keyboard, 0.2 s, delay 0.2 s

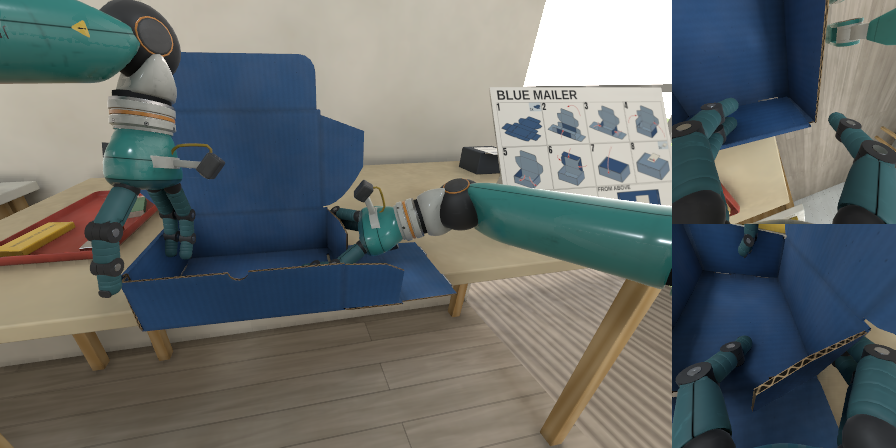R -39 235 393, -91 38 14, 5 -23 97, 76, tips 0 -45 145, 12 50 146, -12 46 147. L -220 182 274, -8 96 -27, 1 -27 -96, 102, tips 0 60 145, 12 -58 147, -12 -62 146. Base. Head -11 26. Camera 1061, 0 44 90, 100 0 0

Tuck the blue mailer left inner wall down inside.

R> z2 L> x1 middle 0 2 0
